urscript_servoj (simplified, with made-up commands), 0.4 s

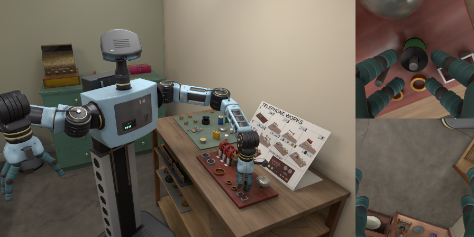R joints 60 125 -38 121 119 -104 -83, 250 -460 311, -1 1 -100, 0 100 1, 112, tips 19 -66 131, 19 66 131, -19 66 131, -19 -66 131. L joints 86 38 -99 77 -91 79 -16, 551 217 49, -1 2 -100, 56 -83 -2, 34, tips 19 25 130, 19 -26 131, -19 -20 130, -19 20 130. Torso joints 689. Base. Camera 905 -580 735, -62 67 -41, 74 67 -1
right: servoj([1.0558, 2.1878, -0.6589, 2.1074, 2.0842, -1.8097, -1.4539])
right: rq_move(0)
right: set_thumb([0.019, -0.066, 0.131])
right: set_index([0.019, 0.066, 0.131])
right: set_middle([-0.019, 0.066, 0.131])
right: set_ring([-0.019, -0.066, 0.131])
left: servoj([1.4977, 0.6557, -1.7334, 1.3417, -1.5944, 1.3712, -0.2868])
left: rq_move(176)
left: set_thumb([0.019, 0.025, 0.130])
left: set_index([0.019, -0.026, 0.131])
left: set_middle([-0.019, -0.020, 0.130])
left: set_ring([-0.019, 0.020, 0.130])
set_torso([0.689])
set_base([0.000, 0.000, 0.0000])

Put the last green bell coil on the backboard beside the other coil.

left: servoj([1.5134, 0.6610, -1.7270, 1.3507, -1.5872, 1.3893, -0.2853])
left: rq_move(181)
left: set_thumb([0.019, 0.024, 0.131])
left: set_index([0.019, -0.025, 0.131])
left: set_middle([-0.019, -0.024, 0.131])
left: set_ring([-0.019, 0.024, 0.131])
